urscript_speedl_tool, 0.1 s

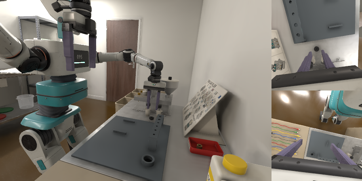R -194 47 528, 0 100 0, 22 0 97, 128. L 124 310 842, -1 100 1, -95 -1 31, 42. Base. Camera 394, 1 24 97, 100 -6 0

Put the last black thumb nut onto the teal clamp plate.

speedl(in_tool([0.000, 0.000, 0.000, 0.00, 0.00, 0.00]), a=5) # right
rq_move(0) # right
speedl(in_tool([0.006, 0.005, 0.103, 0.00, 0.00, 0.00]), a=5) # left
rq_move(170) # left
set_base([0.000, 0.000, 0.00])
